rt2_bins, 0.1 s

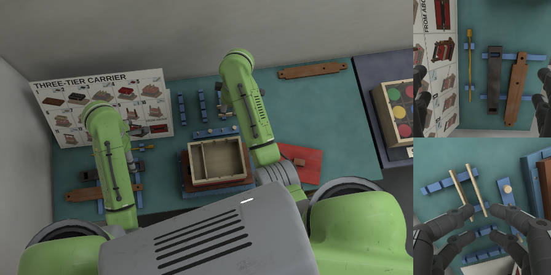R 493 -126 128, -2 1 -100, -95 31 2, 16, tips 18 -16 147, 18 16 147, -18 16 147, -18 -16 146. L 391 210 173, 0 0 -100, -100 0 0, 126, tips 18 74 147, 18 -74 147, -18 -74 147, -18 74 147. Base. Camera 94 4 1235, 26 -3 -96, -15 -99 -1

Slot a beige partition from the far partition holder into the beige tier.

0 135 124 118 128 128 144 222 128 128 128 128 128 128 128 128 128 128 128 128 128 128 128 128 128 128 0 128 128 128 128 128 128 128 128 128 128 128 128 128 128 128
